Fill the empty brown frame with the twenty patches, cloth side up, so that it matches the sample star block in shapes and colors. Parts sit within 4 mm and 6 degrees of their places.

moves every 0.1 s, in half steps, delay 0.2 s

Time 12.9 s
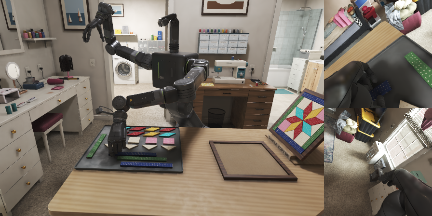C521 R391512591500600500433500425096t515488623i521606624m504606625r487607622l472604602e405526654 L450627440500600500503500600017t517476607i517431608m506456575r490460566l479461560e529562473

L500508500
L503508499
L502506501
hold
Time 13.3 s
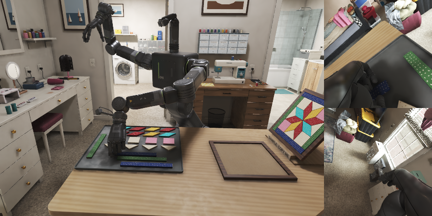C521 R391512591500600500433500426096t515488623i521606624m504606625r487607622l472604602e405526654 L449629440500600501503500600017t517476607i517431608m506456575r490460566l479461560e528563473

L502498501
Lt500497500i500503500
Lt501495500i501505500
Li501505500
Li500505500
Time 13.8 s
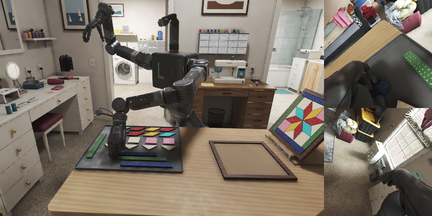C521 R391512591500600500433500426096t515488623i521606624m504606625r487607622l472604602e405526654 L449629440500600500503500600015t517474607i517432608m506457575r490460566l479461560e528563473

Lt500498500i500504500
Lt499502499i500501499
Lt500500498i501503498m500500498r500500498l500500498
Lt500498498m500500497r500500497
